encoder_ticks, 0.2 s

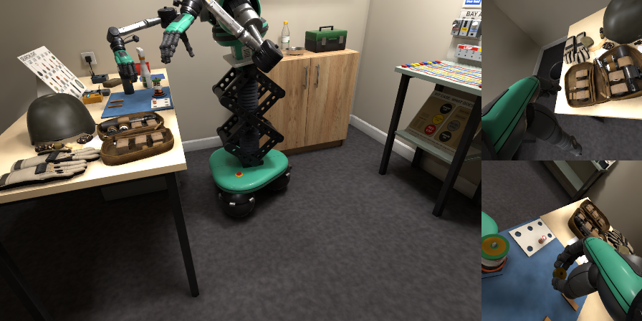R joints 93 5 -98 42 130 -74 -82, 567 45 876, -1 0 -100, -36 93 0, 17, tips 15 32 124, 24 62 125, 6 66 125, -10 43 56, -22 42 51. L joints -12 54 56 133 54 -106 33, 346 478 1032, 0 1 -100, -85 -53 -1, 96, tips 15 12 123, 21 -106 124, 4 -106 125, -12 -107 122, -28 -104 102. Torso joints 231. Base. Camera 388 1541 1207, -19 -84 -51, -97 25 -5
3110,2106,936,2523,3529,1209,1110,17,15,32,124,24,62,125,6,66,125,-10,43,56,-22,42,51,1909,2661,2690,3566,2660,847,2426,96,15,12,123,21,-106,124,4,-106,125,-12,-107,122,-28,-104,102,231,0,0,2048

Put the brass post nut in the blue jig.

3119,2213,860,2739,3465,1499,1434,2,14,44,120,23,56,124,6,59,123,-10,43,56,-22,42,51,1910,2662,2691,3566,2661,846,2425,96,15,12,123,21,-106,124,4,-106,125,-12,-107,122,-28,-104,102,230,0,0,2048
